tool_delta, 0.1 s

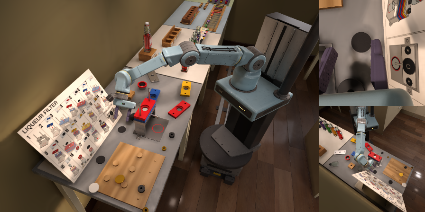R -201 765 724, -21 73 -65, -96 -4 26, 51. Base. Camera 1689, 1 69 72, 100 -1 0

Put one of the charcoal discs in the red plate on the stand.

R497500503500502506500 B500500500
